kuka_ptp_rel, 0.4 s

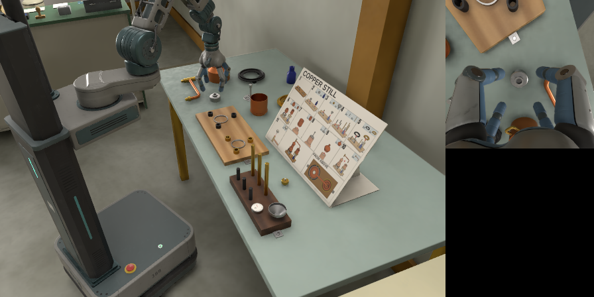R joints 27 -33 34 114 0 32 -74, 564 -37 800, -1 0 -100, 17 99 0, 89, tips 0 -52 158, 56 0 158, 0 56 158, -56 0 158. Torso joints 578. Base. Camera -407 -1116 1534, 54 59 -60, 71 -70 -4

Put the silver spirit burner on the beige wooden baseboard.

PTP_REL {A1 -0.06, A2 0.29, A3 0.61, A4 -0.45, A5 -0.41, A6 0.00, A7 0.24}
GRIP(66.3)
SET_thumb({thumb_x 0.0, thumb_y 5.5, thumb_z 0.1})
SET_index({index_x -8.0, index_y 0.0, index_z 0.1})
SET_middle({middle_x 0.0, middle_y -8.0, middle_z 0.1})
SET_ring({ring_x 8.0, ring_y 0.0, ring_z 0.1})
